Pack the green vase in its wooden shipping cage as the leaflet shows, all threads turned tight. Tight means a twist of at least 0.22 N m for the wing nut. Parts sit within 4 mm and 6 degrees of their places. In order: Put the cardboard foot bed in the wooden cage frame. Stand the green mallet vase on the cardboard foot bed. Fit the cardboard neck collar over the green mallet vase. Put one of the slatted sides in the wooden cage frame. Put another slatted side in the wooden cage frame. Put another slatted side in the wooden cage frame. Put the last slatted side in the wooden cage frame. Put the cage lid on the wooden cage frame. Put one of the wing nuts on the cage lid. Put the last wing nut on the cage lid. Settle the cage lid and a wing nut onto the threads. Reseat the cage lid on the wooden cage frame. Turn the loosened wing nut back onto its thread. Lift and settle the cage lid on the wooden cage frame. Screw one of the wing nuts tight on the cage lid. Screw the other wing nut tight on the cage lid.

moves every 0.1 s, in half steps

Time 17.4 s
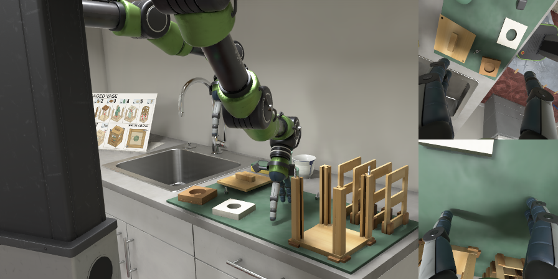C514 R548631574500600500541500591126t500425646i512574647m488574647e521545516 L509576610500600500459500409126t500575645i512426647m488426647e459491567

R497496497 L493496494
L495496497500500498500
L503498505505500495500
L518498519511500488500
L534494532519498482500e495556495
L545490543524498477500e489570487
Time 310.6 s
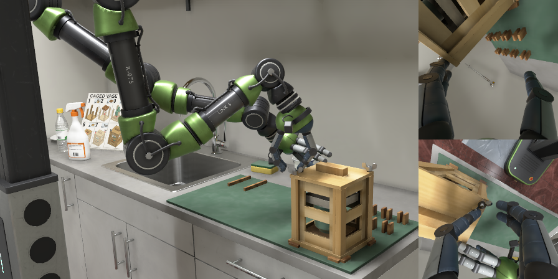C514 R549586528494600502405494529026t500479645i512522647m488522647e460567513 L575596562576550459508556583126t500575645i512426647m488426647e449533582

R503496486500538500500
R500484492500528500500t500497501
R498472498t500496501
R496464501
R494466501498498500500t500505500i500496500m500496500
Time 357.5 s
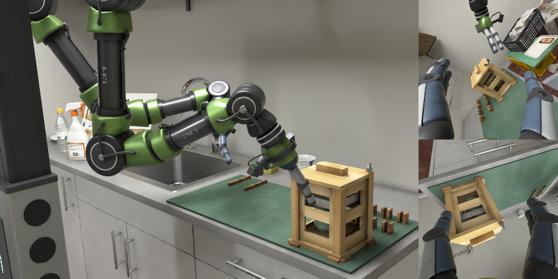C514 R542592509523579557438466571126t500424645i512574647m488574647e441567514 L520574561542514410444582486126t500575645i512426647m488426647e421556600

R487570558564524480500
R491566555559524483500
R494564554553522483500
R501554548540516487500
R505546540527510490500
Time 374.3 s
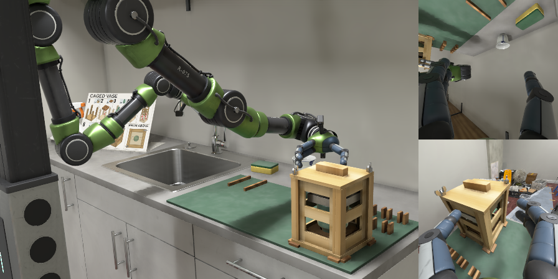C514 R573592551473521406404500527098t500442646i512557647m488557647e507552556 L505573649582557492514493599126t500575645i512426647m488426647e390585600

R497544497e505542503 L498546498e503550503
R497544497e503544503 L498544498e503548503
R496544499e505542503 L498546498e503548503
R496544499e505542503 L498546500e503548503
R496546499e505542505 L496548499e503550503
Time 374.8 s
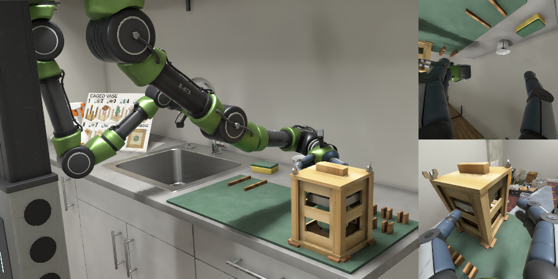C514 R573602551473521406404500527098t500442646i512557647m488557647e507563556 L505583649582557492514493599126t500575645i512426647m488426647e390595600

R497546497e503544503 L496546499e503550503
R497546497e505544503 L498548500e503550503
R497546497e505544503 L498546500e503550503
R497546497e505542503 L498548500e503550503
R498546500e505542503 L498546500e503550503
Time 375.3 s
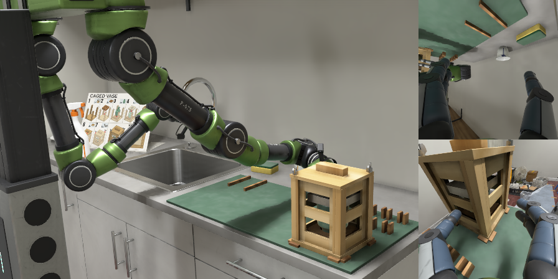C514 R573613551473521406404500527098t500442646i512557647m488557647e507573556 L505594649582557492514493599126t500575645i512426647m488426647e390606600

R498540500e502548500 L498540500e505550503
R496528499e500546500 L498530498e509544504
R497514497e498530500 Le507528504
Re502510500
L496500499
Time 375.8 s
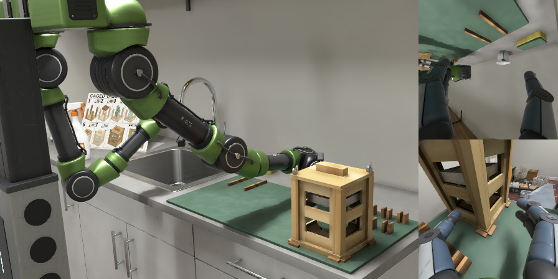C514 R573619551473521406404500527098t500442646i512557647m488557647e506582556 L505599649582557492514493599126t500575645i512426647m488426647e391613600

hold
hold
hold
R500504490
R503510478
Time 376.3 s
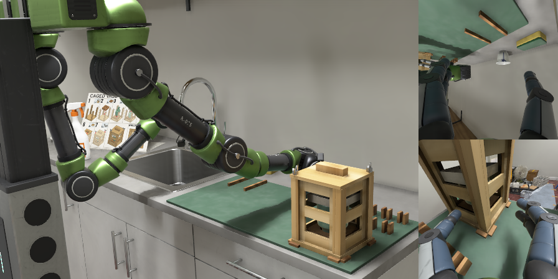C514 R573619551473521406404500527098t500442646i512557647m488557647e506582556 L505600649582557492514493599126t500575645i512426647m488426647e391613600

R504516464
R502518457500502500500
R495516458
R490512463
R484506470
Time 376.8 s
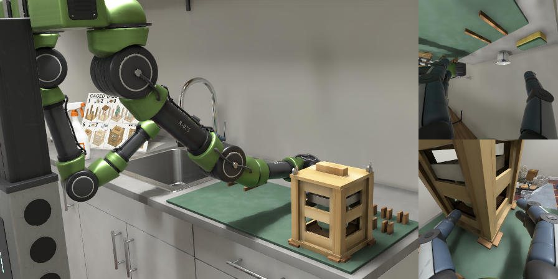C514 R573623543472521406404500528098t500442646i512557647m488557647e505587551 L505600649582557492514493599126t500575645i512426647m488426647e391613600

R481504475 L498500500
R482502481
R483502484
R487502487
R488500489
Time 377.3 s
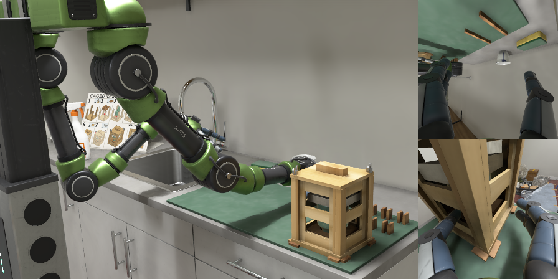C514 R570624539473521406404500528098t500442646i512557647m488557647e500592547 L505600649582557492514493599126t500575645i512426647m488426647e391613600

R490500491
R491500494
R493498494
R493498494
hold
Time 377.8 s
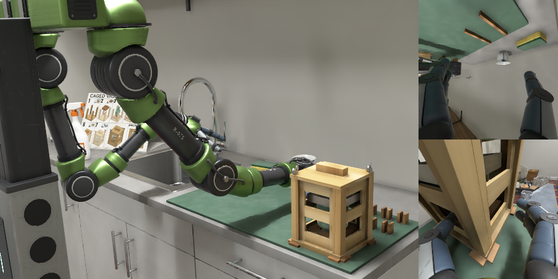C514 R569624538473521406404500528099t500441645i512557647m488557647e499594545 L505600649582557492514493599126t500575645i512426647m488426647e391613600

R495500497
hold
R500498502t500501500
R505496507
R509494512
R514494518
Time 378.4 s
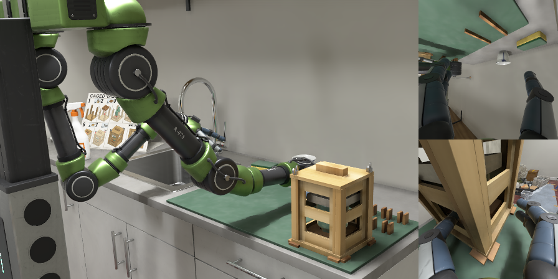C514 R570624539472521406404500528098t500442645i512557647m488557647e500593546 L505600649582557492514493599126t500575645i512426647m488426647e391613600

R519490525
R520486529
R521478534500500498500
R516464528501502496500
R512450521501506496500
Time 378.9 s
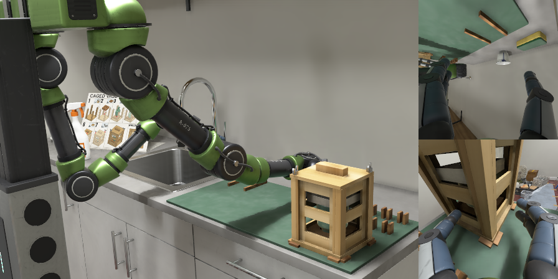C514 R574620545472521406404500528098t500442645i512557647m488557647e506585552 L505600649582557492514493599126t500575645i512426647m488426647e391613600

R508436512503508495500
R505430507503510495500
R502436502503510495500
R500448502
R498468500500504498500
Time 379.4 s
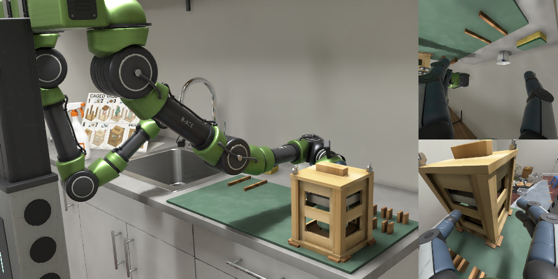C514 R576608547467524409406503534098t500442645i512557647m488557647e508583553 L505600649582557492514493599126t500575645i512426647m488426647e391613600

R498484500
hold
hold
hold
R497512497
R495528497500496502500
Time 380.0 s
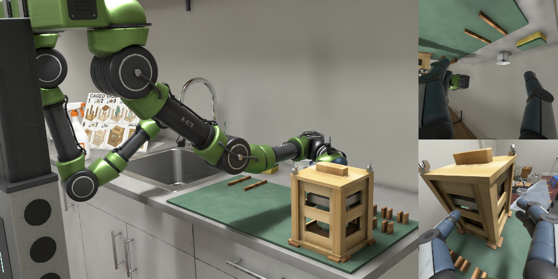C514 R576606547467524409406503535098t500442645i512557647m488557647e509582553 L505600649582557492514493599126t500575645i512426647m488426647e391613600

R493548494499492504500
R492562492497490505500
R490566490497490505500
R487560485497492503500
R486544478500494502500
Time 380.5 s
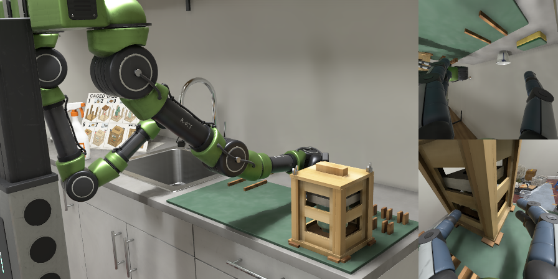C514 R575619545472521406404501529098t500442645i512557647m488557647e507584552 L505600649582557492514493599126t500575645i512426647m488426647e391613600

R483530474
R482516473
R479510475
R480504479
R482502481
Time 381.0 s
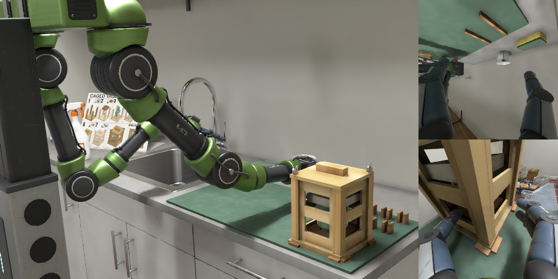C514 R571623540473521406404500528098t500442645i512557647m488557647e502591548 L505600649582557492514493599126t500575645i512426647m488426647e391613600

R483502484
R487500487
R490500490
R491498494
R491498494
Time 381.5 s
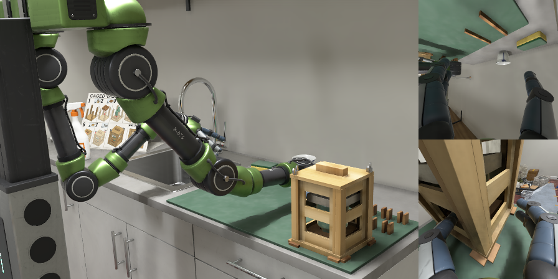C514 R569624538473521406404500528098t500442645i512557647m488557647e499594545 L505600649582557492514493599126t500575645i512426647m488426647e391613600

hold
R493498494
hold
R497498497
R498498500
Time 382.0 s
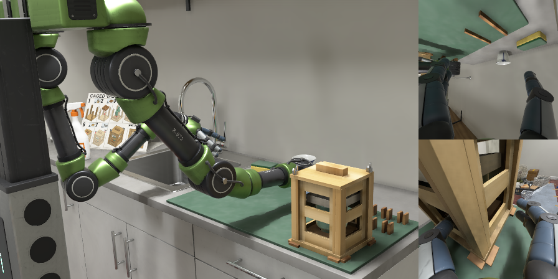C514 R568624537473521406404500528098t500442645i512557647m488557647e498595544 L505600649582557492514493599126t500575645i512426647m488426647e391613600

R502498502
R506498508
R511496513
R516494520
R518490527
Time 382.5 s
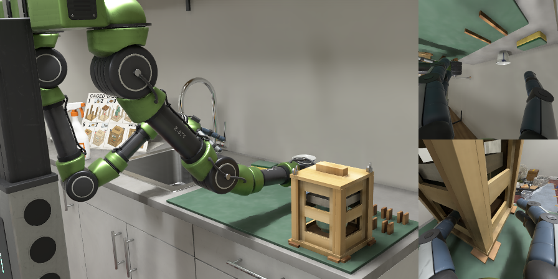C514 R570624539473521406404500528098t500442645i512557647m488557647e500592547 L505600649582557492514493599126t500575645i512426647m488426647e391613600

R521484532
R521474532501502496500
R518462529500506492500
R512448519500510484500
R508438510497514477500
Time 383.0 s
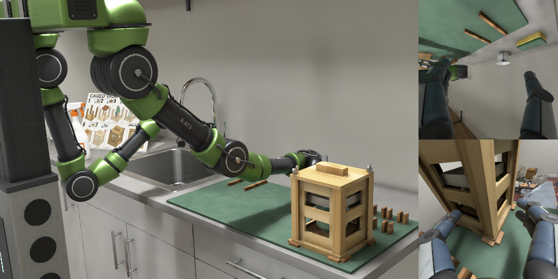C514 R575618546471521407405504531098t500442645i512557647m488557647e507583553 L505600649582557492514493599126t500575645i512426647m488426647e391613600

R503440503498514475500
R502450502499512479500
R500470500499508487500
R498484500
hold
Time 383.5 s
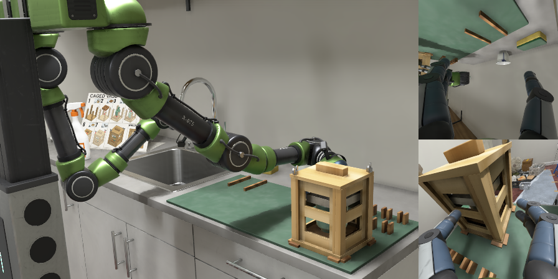C514 R576609546467525409409517538098t500442645i512557647m488557647e510581554 L505600649582557492514493599126t500575645i512426647m488426647e391613600

hold
hold
R493498494
R491496488
R486496480
R483496476
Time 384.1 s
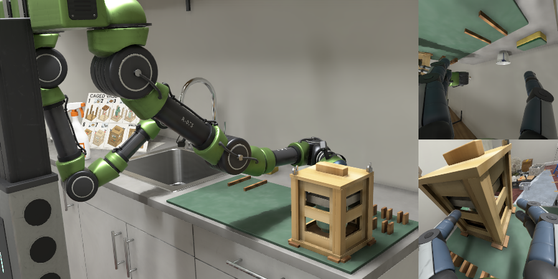C514 R575609545467524409409517538098t500442645i512557647m488557647e508583552 L505600649582557492514493599126t500575645i512426647m488426647e391613600

R483498476
R484498480
R489498487
R490498491
R491498494
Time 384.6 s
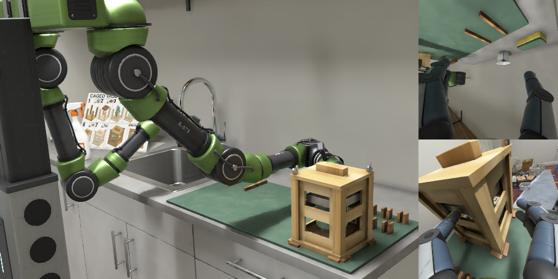C514 R572609541467524409409517538098t500442645i512557647m488557647e505588549 L505600649582557492514493599126t500575645i512426647m488426647e391613600

R492498492
R492500492
R491498494
R493498496
hold
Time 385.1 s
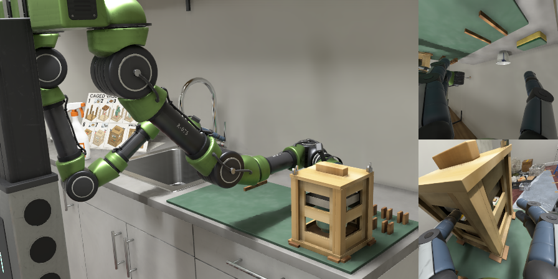C514 R571609540467524409409517538098t500442645i512557647m488557647e503590548 L505600649582557492514493599126t500575645i512426647m488426647e391613600

R498498500
R500498500
R505498505
R508496510
R515494522
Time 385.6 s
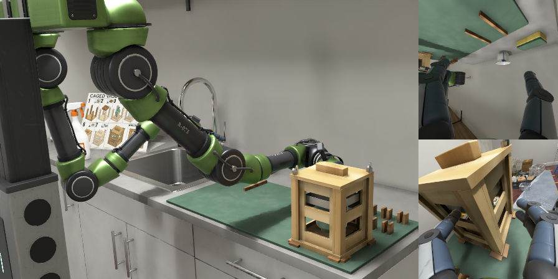C514 R572609541466524409409517538098t500442645i512557647m488557647e504589548 L505600649582557492514493599126t500575645i512426647m488426647e391613600

R518494531
R519494533
R516496530
R508496518
hold
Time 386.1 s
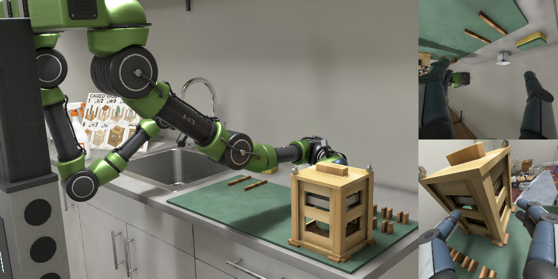C514 R576608547466524409409517538098t500442645i512557647m488557647e510580554 L505600649582557492514493599126t500575645i512426647m488426647e391613600

hold
hold
R492496506500498498500t500492500i500508500m500508500
R486496515499496494500t500483500i500515500m500516500
R475494529497494487500t500486501i500512501
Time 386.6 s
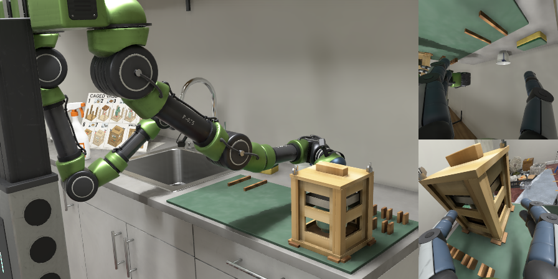C514 R575608549468525408409519537120t500431646i512567647m488568647e510580555 L505600649582557492514493599126t500575645i512426647m488426647e391613600

R466492539496490481500t500490500i500510500m500510500
R457490545496486474500
R453488545495484470500
R449488535492482463500
R449490527491480461500
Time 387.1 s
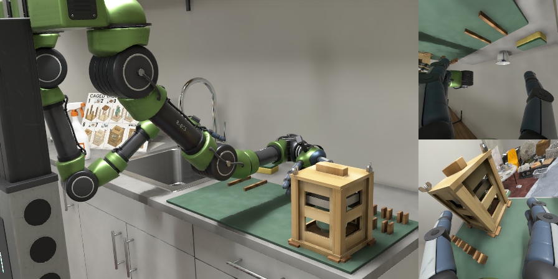C514 R567606558484526405412539526126t500424646i512574647m488574647e499588556 L505600649582557492514493599126t500575645i512426647m488426647e391613600

R448492519491478457500
R449492515491476457500
R451492507489476457500
R453496499489478457500
R453498489489478457500
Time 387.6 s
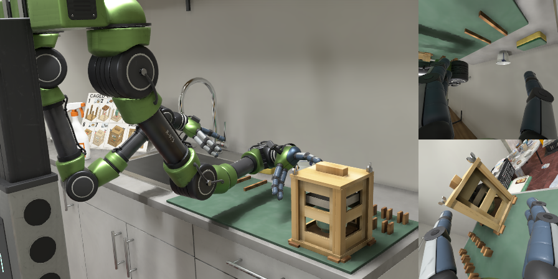C514 R557605560509521403426567508126t500424646i512574647m488574647e485599550 L505600649582557492514493599126t500575645i512426647m488426647e391613600

R455500481491478457500
R456502476491478459500
R460502476492482463500
R470502481492486472500
R478502487494490480500
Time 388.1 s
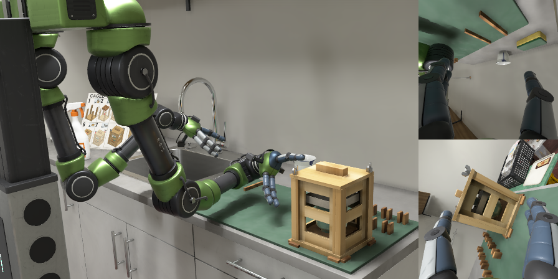C514 R550605556527511404447585494126t500424646i512574647m488574647e474607540 L505600649582557492514493599126t500575645i512426647m488426647e391613600

R488502491496494489500
hold
hold
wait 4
R500500500
hold
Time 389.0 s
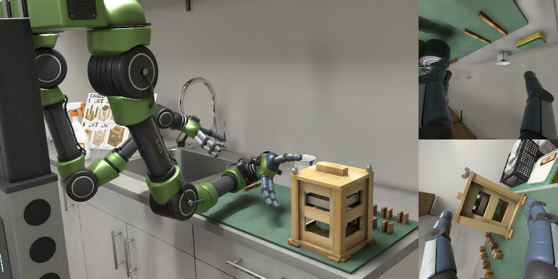C514 R549605556529509405450586492126t500424646i512574647m488574647e472608538 L505600649582557492514493599126t500575645i512426647m488426647e391613600

hold
hold
R498498498
hold
hold
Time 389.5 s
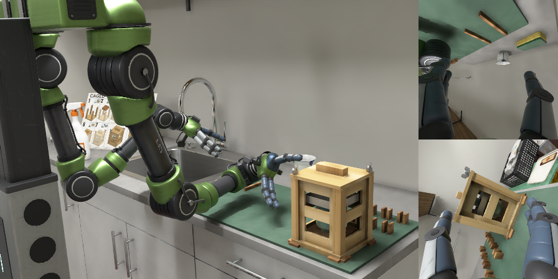C514 R549605556529509405450586492126t500424646i512574647m488574647e472608539 L505600649582557492514493599126t500575645i512426647m488426647e391613600

hold
hold
hold
hold
hold
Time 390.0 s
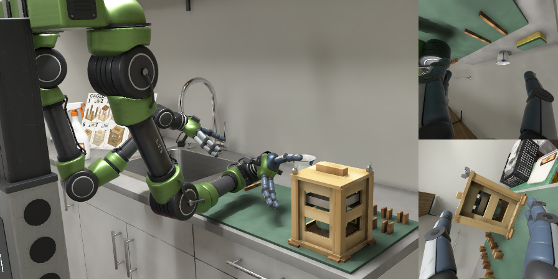C514 R549605556529509405450586492126t500424646i512574647m488574647e472608538 L505600649582557492514493599126t500575645i512426647m488426647e391613600

done
